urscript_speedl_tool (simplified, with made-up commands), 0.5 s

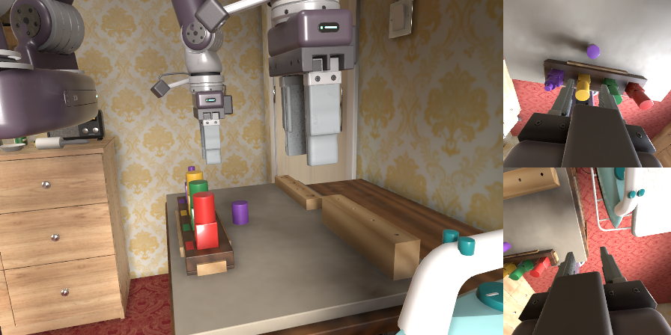R 57 62 359, 3 100 0, 25 -1 -97, 48. L -85 127 691, 1 100 0, 24 0 -97, 48. Base. Camera 291, -1 22 98, 100 4 0

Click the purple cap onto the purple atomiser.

right: speedl(in_tool([0.001, 0.001, 0.001, 0.00, 0.00, 0.00]), a=5)
right: rq_move(124)
left: speedl(in_tool([0.088, 0.014, 0.132, 0.00, 0.00, 0.00]), a=5)
left: rq_move(124)
set_base([0.000, 0.000, 0.000])
